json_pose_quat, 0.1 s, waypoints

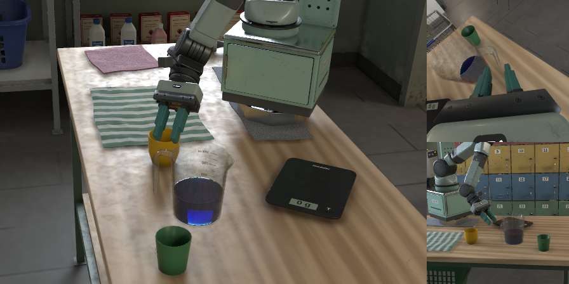R 497 -115 138, 78 4 -62, -1 -100 -8, 30. Camera 1718 386 829, -84 -27 -47, -33 94 6
{"arm": {"position": [0.497, -0.115, 0.138], "rotation": [0.033, -0.901, 0.019, -0.432], "gripper": 0.030}}

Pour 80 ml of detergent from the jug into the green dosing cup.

{"arm": {"position": [0.501, -0.114, 0.131], "rotation": [0.040, -0.895, 0.009, -0.445]}}
